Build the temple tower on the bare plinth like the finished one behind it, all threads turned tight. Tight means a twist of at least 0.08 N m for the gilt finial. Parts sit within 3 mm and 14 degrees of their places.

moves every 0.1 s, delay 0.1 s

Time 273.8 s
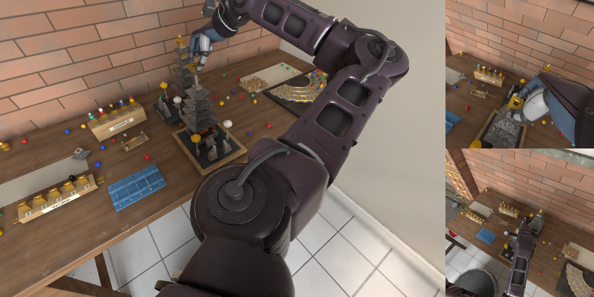C549 R482563380465591476443500582013t513521604i513555605m506538553r492535548l482535543e558540326 E425549

R499502500
R499504499
R499507499
R499509499
R499510499
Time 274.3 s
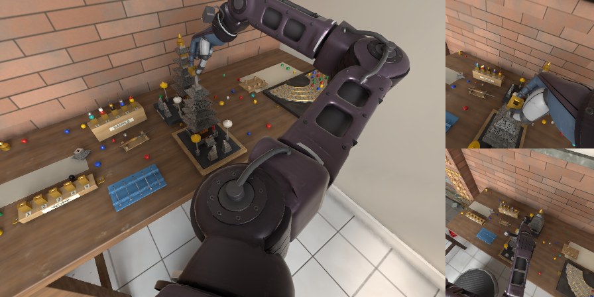C549 R482565380465591477444499583013t514521604i512555605m506538553r492536547l482535543e558541326 E425549

R499510499
R499510499
R498510499
R498510499
R499510499
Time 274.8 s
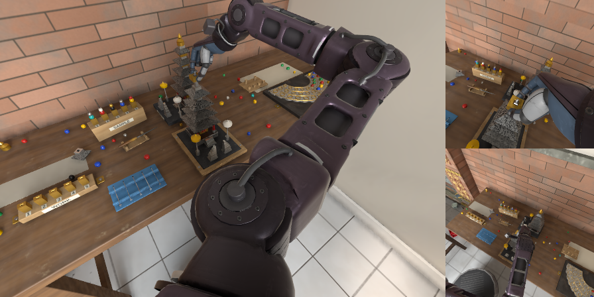C549 R481570380465591477444499583013t514521604i513555605m506538553r492536547l482535543e559542326 E425549

R499510499
R498509499
R499509499
hold
hold
